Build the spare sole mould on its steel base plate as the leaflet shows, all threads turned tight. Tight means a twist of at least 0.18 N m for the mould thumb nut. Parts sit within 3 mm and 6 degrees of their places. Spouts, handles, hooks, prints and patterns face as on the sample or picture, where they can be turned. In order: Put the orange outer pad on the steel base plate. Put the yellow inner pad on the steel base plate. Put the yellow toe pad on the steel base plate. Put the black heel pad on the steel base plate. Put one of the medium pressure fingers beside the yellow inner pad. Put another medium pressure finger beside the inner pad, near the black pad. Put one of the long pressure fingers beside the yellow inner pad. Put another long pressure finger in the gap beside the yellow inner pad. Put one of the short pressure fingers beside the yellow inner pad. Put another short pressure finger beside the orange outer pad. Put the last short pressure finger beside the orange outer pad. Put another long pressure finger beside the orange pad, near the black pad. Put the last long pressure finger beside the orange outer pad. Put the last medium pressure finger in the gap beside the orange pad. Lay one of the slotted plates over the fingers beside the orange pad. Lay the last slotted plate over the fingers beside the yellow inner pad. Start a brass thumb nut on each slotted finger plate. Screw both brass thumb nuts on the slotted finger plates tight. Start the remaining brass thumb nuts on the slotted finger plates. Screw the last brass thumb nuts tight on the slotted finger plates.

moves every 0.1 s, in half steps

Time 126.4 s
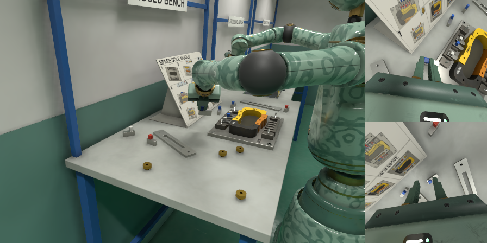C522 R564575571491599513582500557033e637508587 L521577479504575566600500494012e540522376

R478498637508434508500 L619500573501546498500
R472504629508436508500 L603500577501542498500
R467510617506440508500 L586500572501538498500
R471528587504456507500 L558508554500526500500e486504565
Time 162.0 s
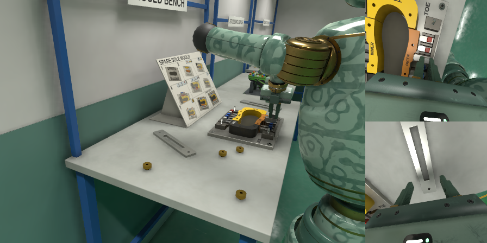C522 R620594567501600499564500577067e677516530 L594587485512597522589500454012e520510461

R501530498 L498514499
R501532498 L500518500
R500530500 L501522498
R501526498 L501520498
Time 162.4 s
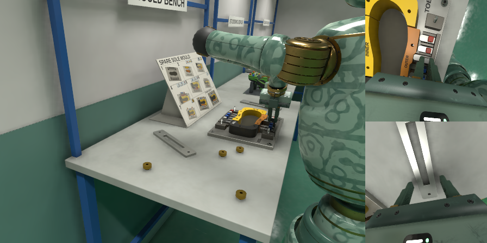C522 R620600567501600499564500577067e676520530 L594590485512597522589500454012e520513462

R501520498 L501518498
R501512498 L501518498
R500506500 L501522498
hold
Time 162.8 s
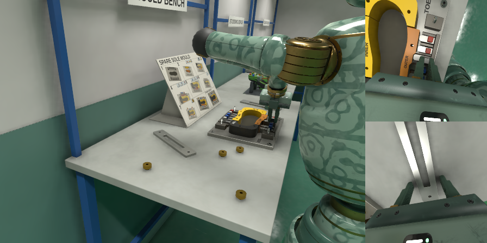C522 R620603567501600500564500577067e676522530 L594591485513596524589500454012e519514461

R499500502
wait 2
L499512498
L499500496
L499482496
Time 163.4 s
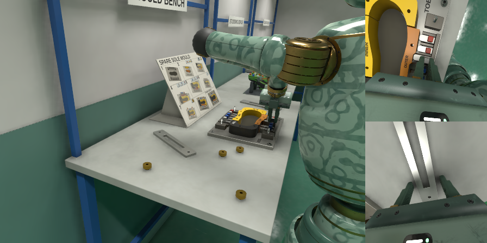C522 R620603567501600499564500577067e676522530 L594591485512597522589500454012e520514462

L501466498
L501458498
L501464498
L500480500
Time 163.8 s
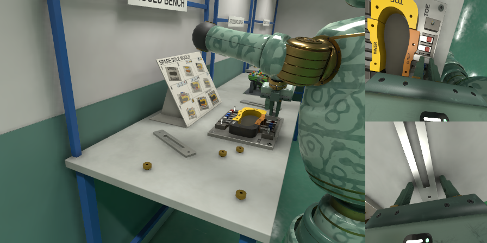C522 R620603567501600499564500577067e676522530 L594583484512597522589500454012e519509460

Le504488501
hold
hold
hold
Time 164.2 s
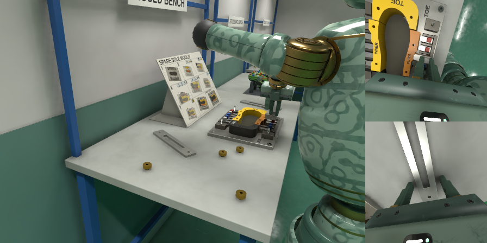C522 R620603567501600499564500577067e676522530 L594583485512597522589500454012e520508461

L502502499
L503508497
L503510497
L501510498
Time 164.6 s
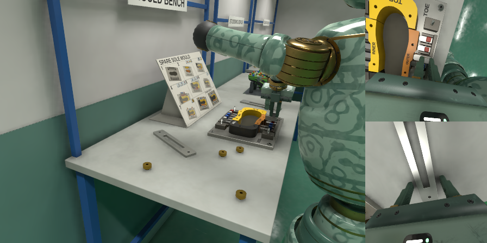C522 R620603567501600499564500577067e676522530 L594585484512597522589500454012e520509461

L498510501
L496510501
L498510501
L498510499
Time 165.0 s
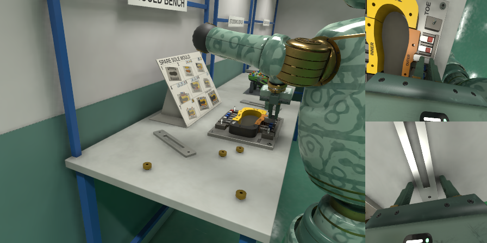C522 R620603567501600499564500577067e676522530 L594587485512597522589500454012e520510461

L498510499
L498510499
L498512499
L498512499
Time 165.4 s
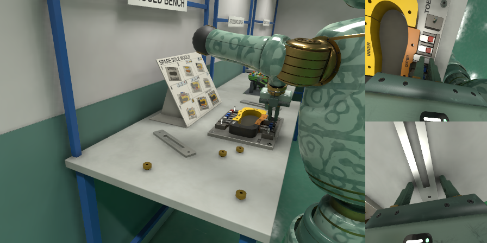C522 R620603567501600499564500577067e676522530 L594590485512597522589499454012e520512461

L498510499
L500510500
L500510500
L501514498
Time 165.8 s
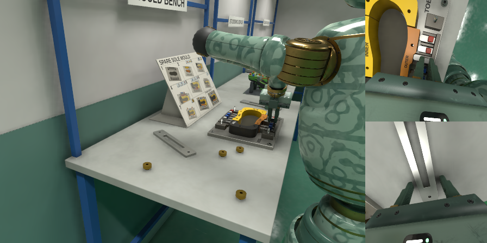C522 R620603567501600500564500577067e676522530 L594591485512597523589500454012e520513462

L500498500500500500500
L498498499498500501500
hold
hold
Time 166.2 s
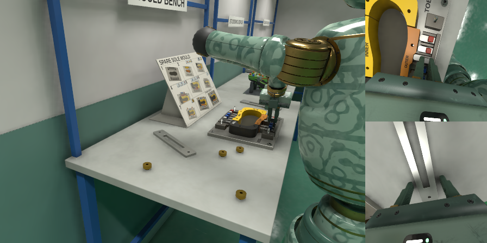C522 R620603567501600499564500577067e676522530 L594591485512597522589500454012e520513462

hold
hold
L498492499
L498484499
L498474499
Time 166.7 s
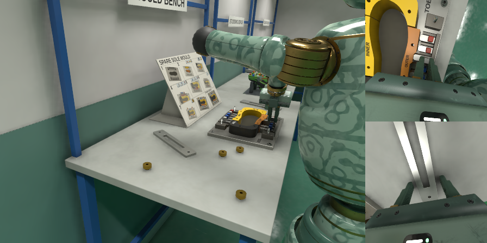C522 R620603567501600499564500577067e676522530 L594590485512597522589499454012e519512461

L498468499
L500470500
L500474500
L500484500
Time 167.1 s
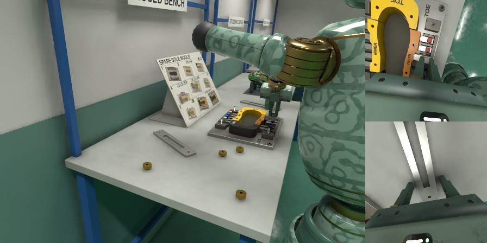C522 R620603567501600499564500577067e676522530 L594584485512597522589500454012e519509460

hold
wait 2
L501498498
L502498499
L503498497500498500500
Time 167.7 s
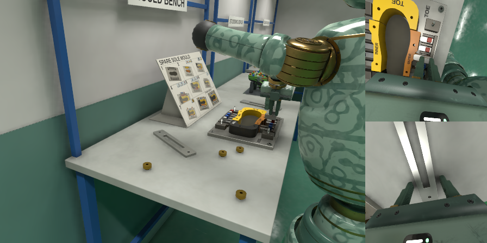C522 R620603567501600499564500577067e676522530 L594583485512597522589500454012e519508460

L505498497
L505500497
L502506499
L501510498
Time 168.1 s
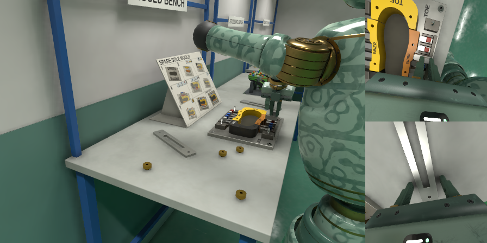C522 R620603567501600499564500577067e676522530 L594584485511597522589500455012e520509461

L501510498
L498510499
L498510499
L498510499
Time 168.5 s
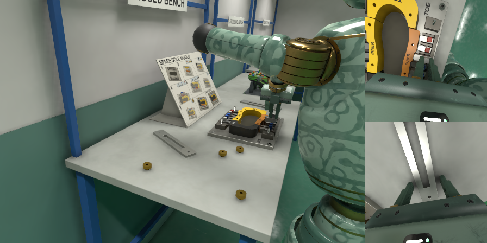C522 R620603567501600499564500577067e676522530 L594587485512597522589500455012e520510461

L498510499
L498510499
L498510499
L501510498
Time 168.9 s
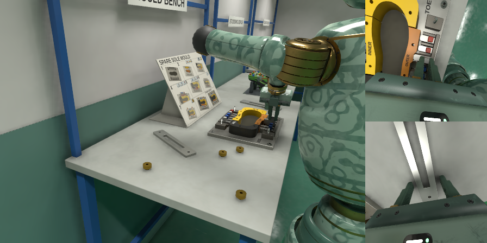C522 R620603567501600499564500577067e676522530 L594589485512597522589500455012e520512461

L501510498
L501510498
L501510498
L501512498
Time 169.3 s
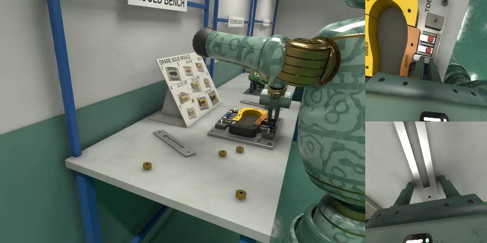C522 R620603567501600499564500577067e676522530 L594591485512597523589500455012e520514462

L501514498
L500498500500500500500
L500498500498500501500
hold
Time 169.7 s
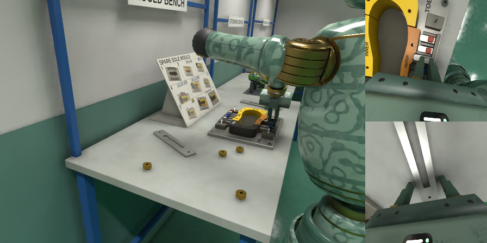C522 R620603567501600499564500577067e676522530 L594591485512597522589500455012e520514462

hold
hold
hold
L499492498
L499484498
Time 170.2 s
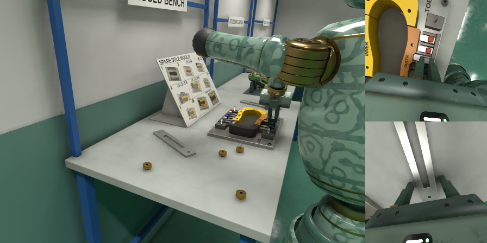C522 R620603567501600499564500577067e676522530 L594590485512597522589500455012e520514462

L501474498
L500468500
L500470500
L500476500
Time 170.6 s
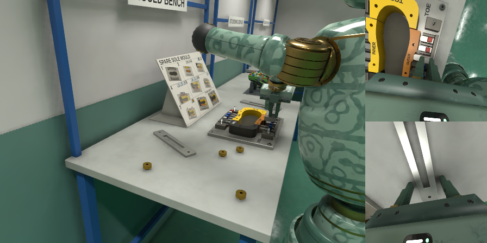C522 R620603567501600499564500577067e676522530 L594586485512597522589500455012e519510461

L500484500
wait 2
L501500498
hold
L503500497
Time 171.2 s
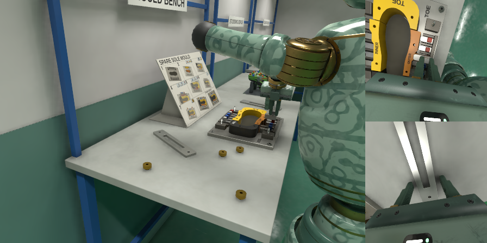C522 R620603567501600499564500577067e676522530 L594583485512597522589500455012e519509460

hold
L505498497
hold
L503504497
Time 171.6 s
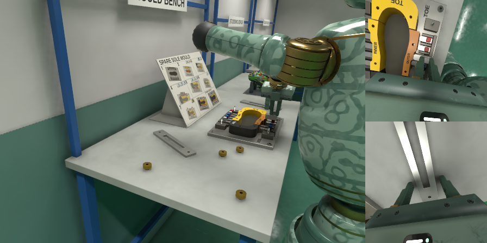C522 R620603567501600499564500577067e676522530 L594583484512597522589500455012e520509461

L501508498
L501510498
L498510501
L498510501
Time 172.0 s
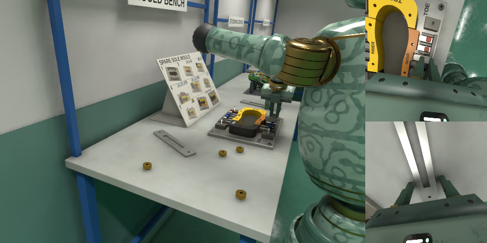C522 R620603567501600499564500577067e676522530 L594586484512597522589500455012e520511461

L495508503
L496508501
L496510499
L496510499500500500500
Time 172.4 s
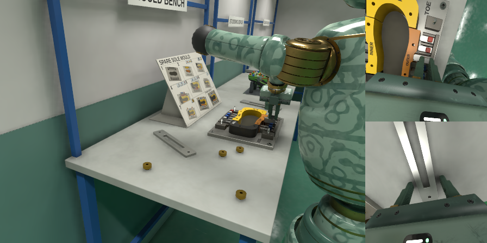C522 R620603567501600499564500577067e676522530 L594588485512597522589499455012e519512461

L498510499
L498510501
L498510499
L498510499
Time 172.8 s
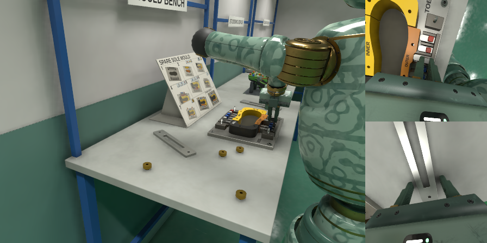C522 R620603567501600499564500577067e676522530 L594590485512597522589499454012e519514461

L498512499
L498512499
L499512502
L501510502
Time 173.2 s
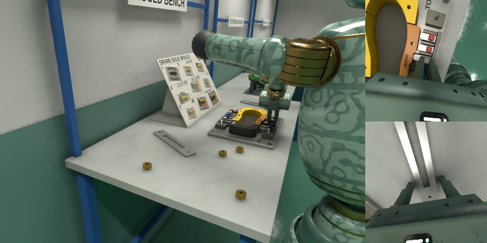C522 R620603567501600499564500577067e676522530 L593593484512597522589499455012e519516461

L501506502
hold
L501500502
hold
hold
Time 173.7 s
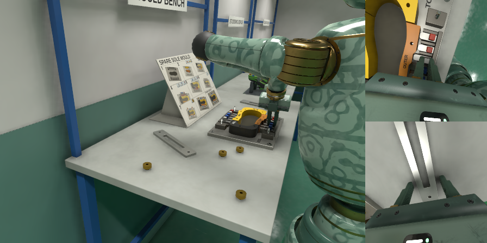C522 R620603567501600499564500577067e676522530 L593594484512597522589499455012e519516462

R500498500500500500460 L501500502500500500510
R500498500500500500460 L501500502500500500508
R500500500500500500460
hold
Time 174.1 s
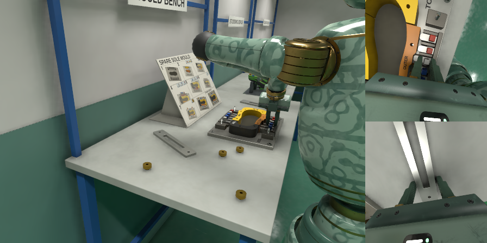C522 R620603567501600499564500577046e676522530 L594594485512597521589499455020e520516462

R501498498500500500460
R501498498500500500490 L500498500
R501498498500500500490
R501490498500500500490 L500488500
R501478498 L499476498
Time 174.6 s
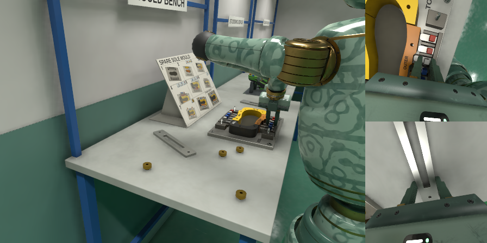C522 R620603567501600499564500577046e676522530 L593593485512597521589499455020e519516462

R498448491502504501500 L489462495500498500500
R493420479502508501500 L476458491499492502540e483464479
R483408449500520500500 L441470481497482503540e461470454
R470414415500534500500 L406486471493470502539e439484422
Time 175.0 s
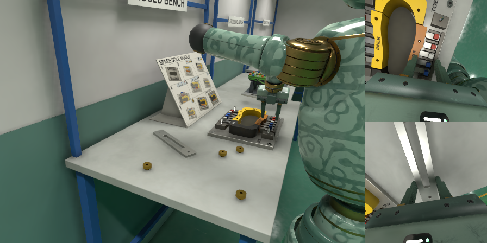C522 R619589563501600500569500572046e679513530 L588586483509597521592500460058e515510456

R461442387500546500500 L379498464491464502500e426494394
R458472376500550500500 L368500459491460504500
R458492370498552501500 L364502458491458504500
R456498369499552502500 L364502458489458503500
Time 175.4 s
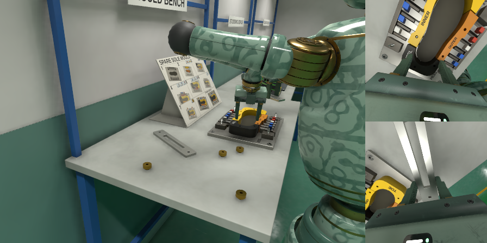C522 R611581538501600500590499544046e679507529 L561586475503598517599499487067e500510431

R456498369500552500500 L364500458489458503500
R456498367498554499500 L363500457489458501500
R456498367498554501500 L363500457489458501500e492518375
R456500369499552502500 L363500457487456501500e502528390
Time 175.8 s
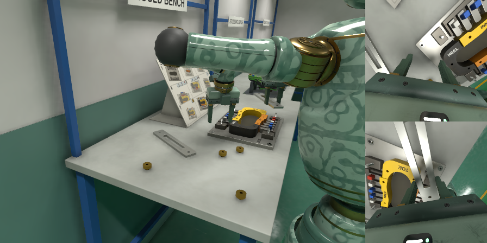C522 R602581512501600500600499507046e669508528 L534586466500600510599499517067e495514402

R456500369500552500500 L364500458487456501500
R457500372500552500500 L365502456488458499500
R460498378500550500500 L371500457490460497500
R465498388499544502500 L382500460490464497500
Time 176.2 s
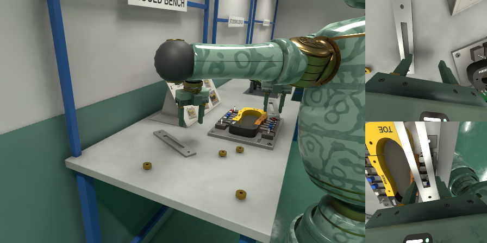C522 R593581485501600500595499470046e652512523 L507586458500600502589499545067e497519385

R475506420499532502500 L413508471492472500500
R486520454500520500500 L447520483496484501500
R495526482 L477526493498492501500
R500524494 L492524498
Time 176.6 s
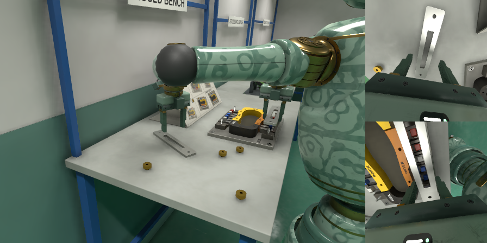C522 R589585474501600499589499454046e643516519 L494589454502600499582499557067e498521383

R502514501 L498516499
R502504501500500500500
hold
hold
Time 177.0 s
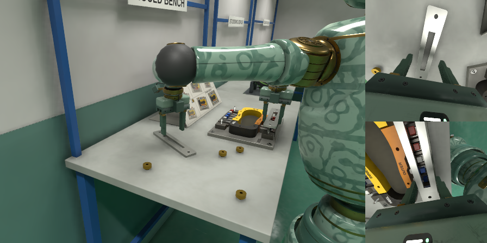C522 R589587474501600499589499455046e643518519 L494592454501600498582500557067e498521384

R500502500 L502502499
R499506502502502499500 L502508501
R500506500 L500522500
R500506500 L500536500
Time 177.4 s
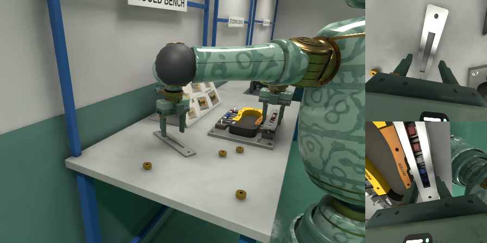C522 R589588474501600500589499454046e643518518 L494595454501600498582500558067e498521384

R500506500 L501542498
R500504500 L502540499
L501528498
L501514498
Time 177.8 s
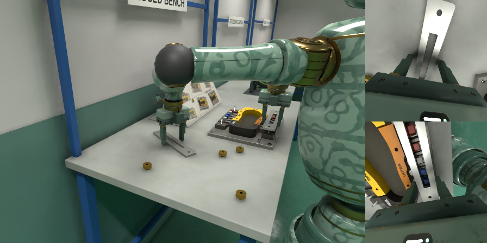C522 R589589474501600500589499454046e643519518 L494602454501600498582500557067e497521387

R502498499 L500504500
hold
hold
hold
R500502500
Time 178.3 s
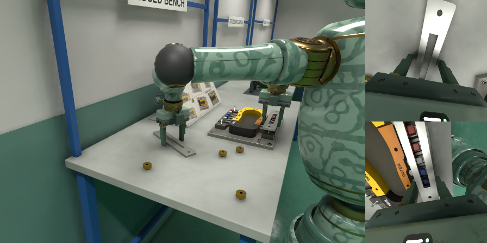C522 R589589474501600500589499454046e643519518 L494603454501600498582500558067e497521387

R500508500
R500512500
R502512501
R502512501502500501500
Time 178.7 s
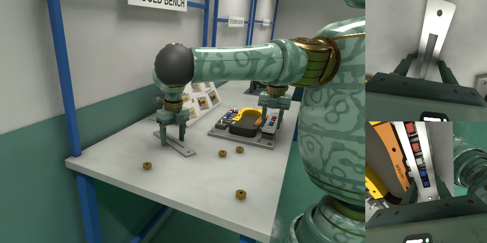C522 R589592474501600500589499454046e642521518 L494603454501600498582500558067e497522387

R502510501
R501508498
R501504498
hold
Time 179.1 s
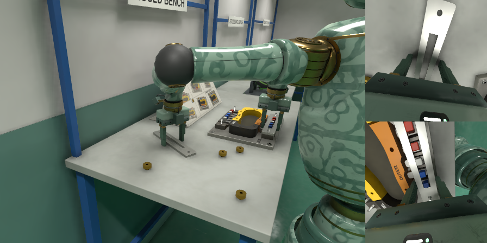C522 R589594474501600500589500454046e642522518 L494603454501600498582500558067e497521387

hold
R502500501500500500510 L502500499500500500460
R502500501500500500507 L502500499500500500460
L500498500500500500460
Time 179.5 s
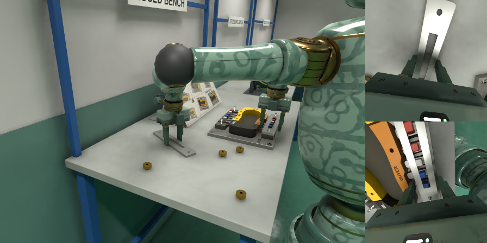C522 R589594474500600500589500454053e643522519 L494603454501600498582500558046e497522387

L500498500500500500490
R501496498 L500494500500500500490
R500492500 L502484499500500500490
R500480500 L506460502499502502500
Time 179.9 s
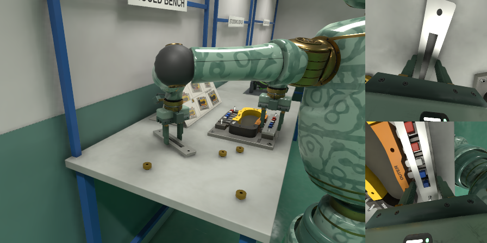C522 R589593474501600500589499454053e643522518 L494601454501600498582500557046e497521386

R502464501 L514432502499506502500
R512452503 L538408511500516500500
R524446509 L571398522500528500500
R542456520 L598410536500538500500
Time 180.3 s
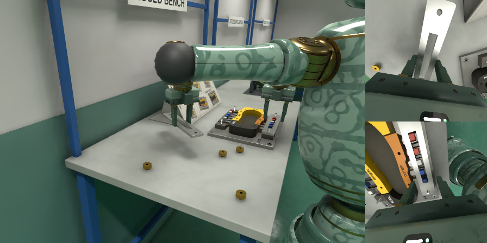C522 R592583475500600500589500454053e645516520 L504583457500600499589501545046e497520385

R562472530 L613436549500546500500
R575486538 L618464560499550498500e487460596
R578494539 L613486569499550498500e493458612
R573498537 L607494578501550498500
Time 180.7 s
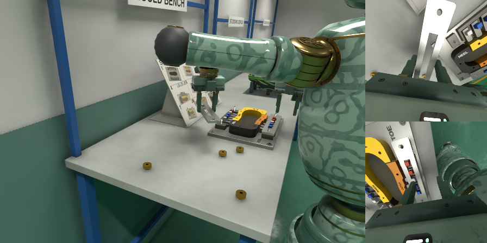C522 R607581483500600500589500454053e660513526 L527576470500600498599500512046e495513403

R560500529 L602498587501552498500
R543500518 L594498595501550498500
R524500511 L585498603500550500500
R511500505 L573502604502548501500
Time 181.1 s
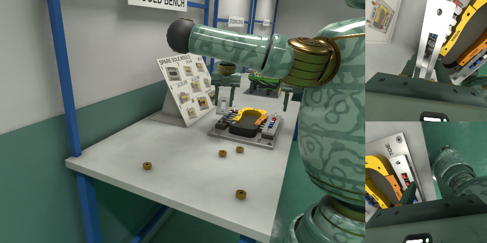C522 R615581487500600500589500454053e671512529 L545576490499600497597500476046e500508431

L562510603502546499500
L546524581502536499500
L528544554502524499500
L513548527
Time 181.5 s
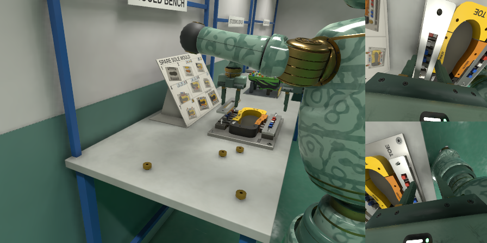C522 R615581487500600500589500454053e671512529 L553583505500600498589499455046e509510449

L504536509500504500500
L502520501
hold
hold
